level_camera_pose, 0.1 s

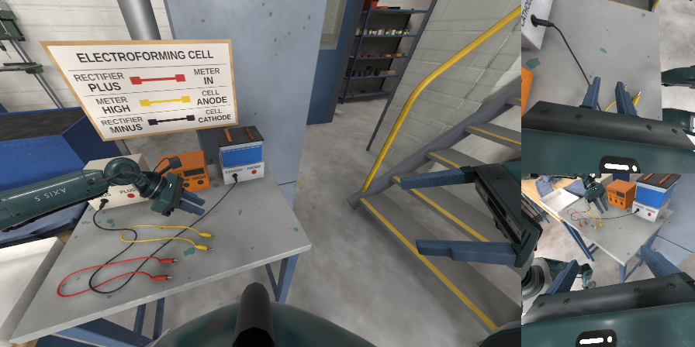R 235 206 166, -78 52 35, 37 -7 93, 110. L -182 404 339, 65 74 13, 22 -1 -98, 28. Base. Camera 487, 0 63 78, 100 0 0
R559552292422552535537493593110 L455601335565574513522499402028 B500500500

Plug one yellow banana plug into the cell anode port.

L452602331569573503505499400028
